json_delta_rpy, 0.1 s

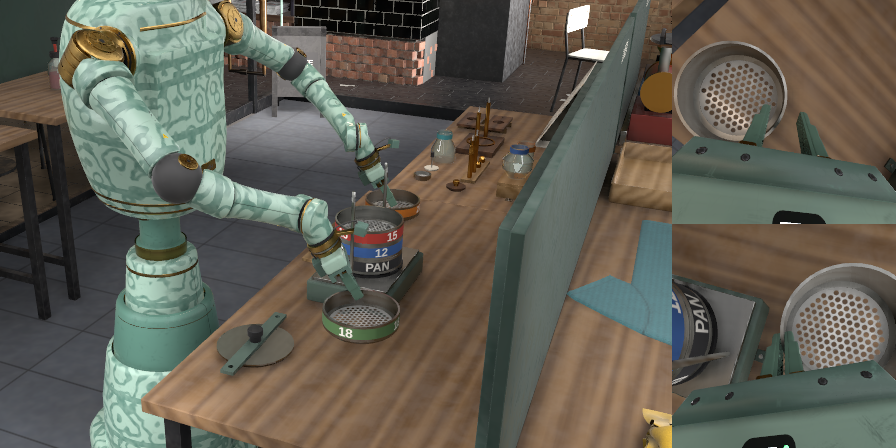R 549 -81 81, 44 25 -86, 48 -88 0, 5. L 428 489 71, 44 24 -87, 49 -87 0, 38. Base. Camera 1080 -1500 888, -35 85 -39, 92 39 2

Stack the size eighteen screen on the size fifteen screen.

{"right": {"grip": 0.00}}
